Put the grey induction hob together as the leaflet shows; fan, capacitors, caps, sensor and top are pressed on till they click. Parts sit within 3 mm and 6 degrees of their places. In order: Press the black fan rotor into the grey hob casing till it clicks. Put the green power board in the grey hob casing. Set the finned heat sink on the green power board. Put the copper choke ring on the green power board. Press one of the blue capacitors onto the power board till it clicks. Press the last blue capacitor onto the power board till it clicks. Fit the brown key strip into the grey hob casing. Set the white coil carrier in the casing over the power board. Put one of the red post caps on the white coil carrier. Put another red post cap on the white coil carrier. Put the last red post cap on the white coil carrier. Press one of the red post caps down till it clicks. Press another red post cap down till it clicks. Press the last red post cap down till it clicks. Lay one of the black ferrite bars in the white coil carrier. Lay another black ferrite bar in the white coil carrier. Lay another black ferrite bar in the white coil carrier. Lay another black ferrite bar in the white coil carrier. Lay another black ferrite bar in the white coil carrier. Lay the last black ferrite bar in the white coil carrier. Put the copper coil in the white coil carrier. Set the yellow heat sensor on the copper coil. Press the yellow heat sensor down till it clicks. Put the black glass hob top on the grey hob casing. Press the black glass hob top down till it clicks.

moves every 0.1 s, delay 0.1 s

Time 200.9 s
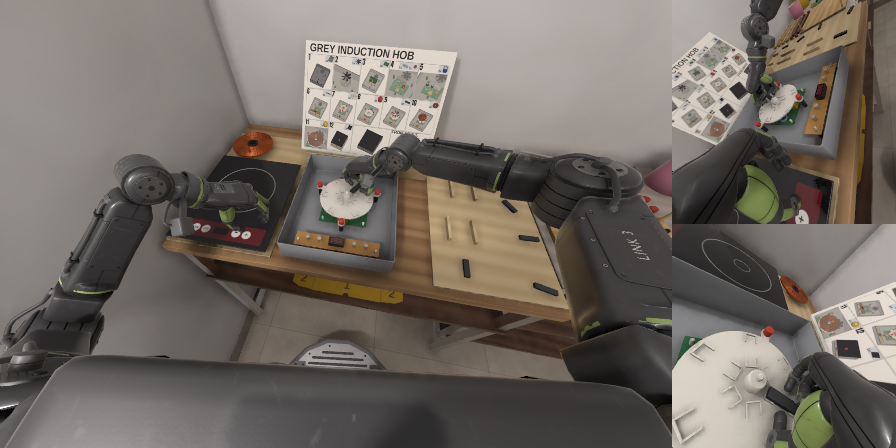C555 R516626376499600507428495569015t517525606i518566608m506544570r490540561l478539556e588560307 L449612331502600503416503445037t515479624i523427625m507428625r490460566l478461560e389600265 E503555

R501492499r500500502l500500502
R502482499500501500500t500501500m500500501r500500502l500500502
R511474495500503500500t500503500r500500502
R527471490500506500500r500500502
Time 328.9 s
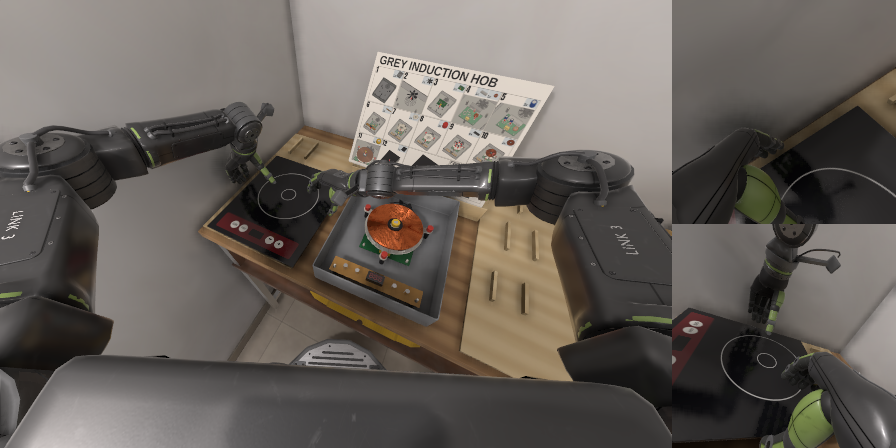C555 R489623360465594504440474575075t515502624i521592625m504592625r488592622l472593608e585558308 L439623381524597498588478458096t515512623i521396625m504394626r488393622l472396602e406552309 E503555

hold
L501498499
hold
hold
hold
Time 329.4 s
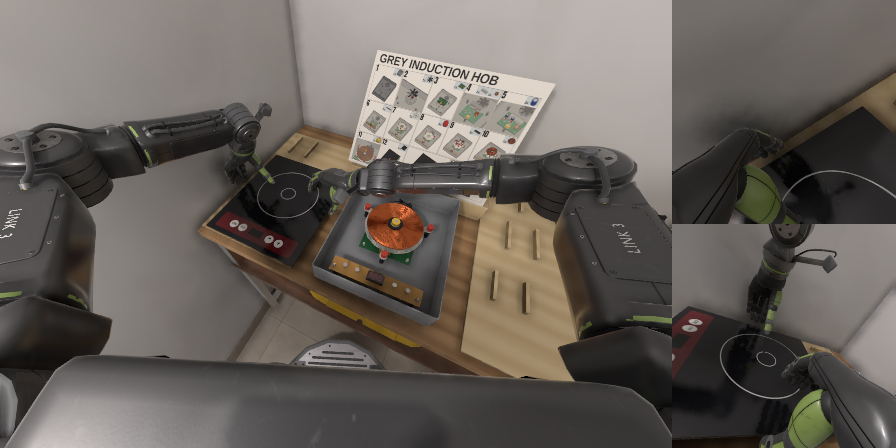C555 R489622360465594504440474575075t515502624i521592625m504592625r488592622l472593608e585557308 L438623381524597498588478458096t515512623i521396625m504394626r488393622l472396602e405552309 E503555

R500500498
L502498499
hold
hold
hold
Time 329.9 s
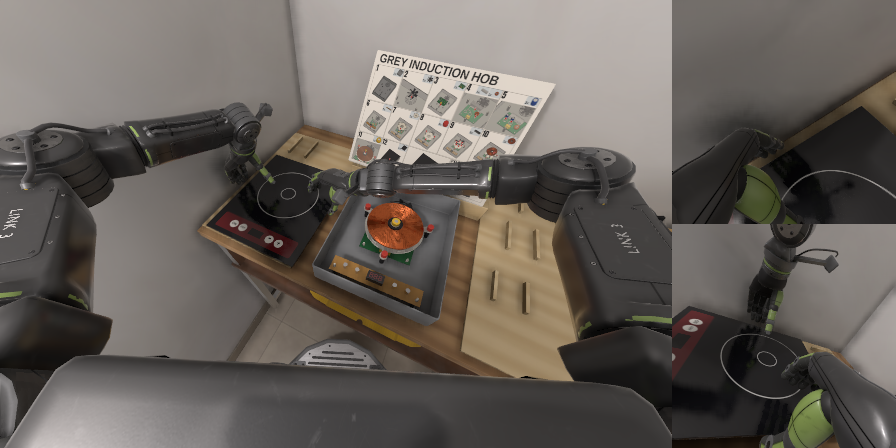C555 R489623360465594504440474575075t515502624i521592625m504592625r488592622l472593608e585558308 L439623381524597498588478458096t515512623i521396625m504394626r488393622l472396602e405552309 E503555

Re501505499
Re503514497
R501499498e504522495
Re504526493
